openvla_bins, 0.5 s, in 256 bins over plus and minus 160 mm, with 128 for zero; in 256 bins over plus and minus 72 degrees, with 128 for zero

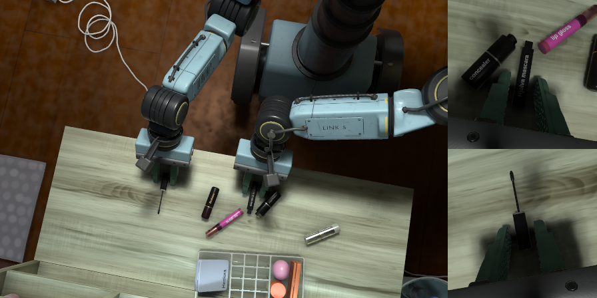R -130 64 986, -10 68 72, -98 -18 3, 27. L 66 89 981, -14 69 71, -97 -23 3, 27. Camera 1751, 0 -14 -99

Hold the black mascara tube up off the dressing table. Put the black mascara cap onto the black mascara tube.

128 128 129 128 128 128 54 128 128 128 128 128 128 56
